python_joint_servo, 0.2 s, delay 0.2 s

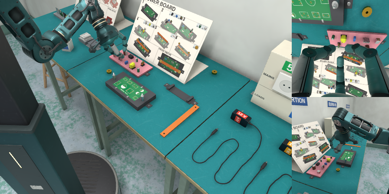R joints 37 7 106 -45 -111 -62, 328 -308 130, 21 -39 -90, 95 31 9, 26, tips 0 -21 153, 18 11 152, -18 11 152. Torso joints 822. Base. Camera -576 -475 754, 70 4 -71, 5 -100 -2
arm.servo_j([0.640, 0.122, 1.857, -0.789, -1.935, -1.084])
arm.gripper.move(0.026)
arm.move_thumb(0.000, -0.021, 0.153)
arm.move_index(0.018, 0.011, 0.152)
arm.move_middle(-0.018, 0.011, 0.152)
torso.move(0.822)
base.move(0.000, 0.000, 0.000)

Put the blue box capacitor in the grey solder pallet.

arm.servo_j([0.646, 0.116, 1.870, -0.788, -1.934, -1.091])
arm.move_index(0.019, 0.010, 0.152)
arm.move_middle(-0.019, 0.011, 0.152)
base.move(0.068, 0.000, 0.001)
